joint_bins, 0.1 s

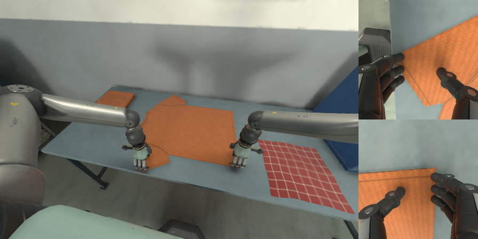R joints 96 31 -127 91 -57 6 -31, 538 -221 29, -3 0 -100, -100 -1 3, 44, tips 0 -32 145, 23 30 146, 0 30 146, -23 30 146. L joints 95 51 -124 116 -62 -8 -28, 420 271 33, -3 -1 -100, 100 2 -3, 56, tips 0 42 145, 23 -32 147, 0 -32 147, -23 -32 147. Torso joints 765. Base. Head 12 45. Camera 135 17 694, 69 15 -71, 21 -98 0

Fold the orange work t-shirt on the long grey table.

128 128 127 128 129 128 128 90 128 128 128 128 128 128 128 128 128 128 128 128 127 128 128 127 128 128 128 96 128 129 128 128 128 128 128 128 128 128 128 128 128 128 128 128 128 128
